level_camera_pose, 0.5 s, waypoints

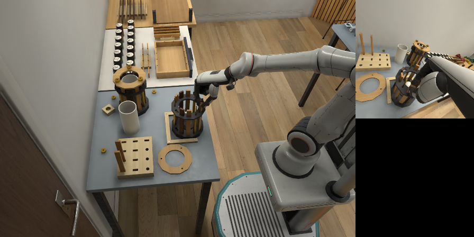R 109 914 843, -17 98 -14, -84 -7 54, 0, tips 22 53 176, 23 78 178, 9 64 89, -14 61 79, -31 59 72. Base. Camera 1950, 0 77 64, 100 0 0
R527728461483598486416493554000t500500500i500500500m500500500r500500500l500500500 B500500500

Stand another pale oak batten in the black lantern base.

R527730461t502509497i501491497r499500500l501500501
